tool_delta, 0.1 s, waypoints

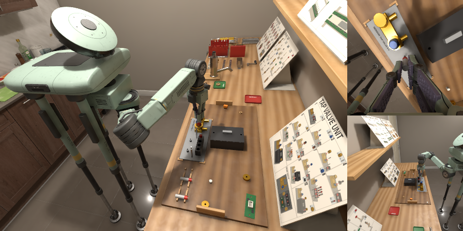R 50 572 739, 0 100 0, 71 0 -71, 12. Base. Camera 727, -7 60 80, 99 12 0

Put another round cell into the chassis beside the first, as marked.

R461534506500501500497 B500499500
